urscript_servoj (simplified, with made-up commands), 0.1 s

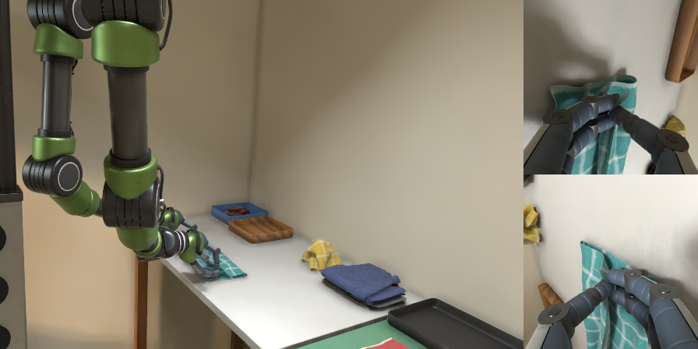R joints -63 9 53 -102 -59 -60, 463 141 832, 71 7 -70, -70 -7 -71, 0, tips 0 -5 146, 12 5 147, -12 4 147. L joints 35 -13 77 112 -43 57, 488 349 833, 71 -5 -70, 70 -5 71, 0, tips 0 7 144, 12 -3 146, -12 -2 146. Torso joints 754. Base. Camera -159 -983 1376, 55 81 -20, 83 -55 6
right: servoj([-1.0966, 0.1602, 0.9244, -1.7841, -1.0248, -1.0479])
right: rq_move(255)
right: set_thumb([0.000, -0.005, 0.146])
right: set_index([0.012, 0.005, 0.147])
right: set_middle([-0.012, 0.004, 0.147])
left: servoj([0.6180, -0.2254, 1.3475, 1.9587, -0.7547, 0.9893])
left: rq_move(255)
left: set_thumb([0.000, 0.007, 0.144])
left: set_index([0.012, -0.003, 0.146])
left: set_middle([-0.012, -0.002, 0.146])
set_torso([0.754])
set_base([0.000, 0.000, 0.0000])

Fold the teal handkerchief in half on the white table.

right: servoj([-1.0994, 0.1569, 0.9273, -1.7824, -1.0272, -1.0476])
right: set_thumb([0.000, 0.019, 0.131])
right: set_index([0.012, -0.014, 0.137])
right: set_middle([-0.012, -0.015, 0.137])
left: servoj([0.6240, -0.2266, 1.3433, 1.9581, -0.7603, 0.9852])
left: set_thumb([0.000, -0.017, 0.130])
left: set_index([0.012, 0.016, 0.136])
left: set_middle([-0.012, 0.017, 0.135])
set_base([0.000, 0.000, -0.0001])
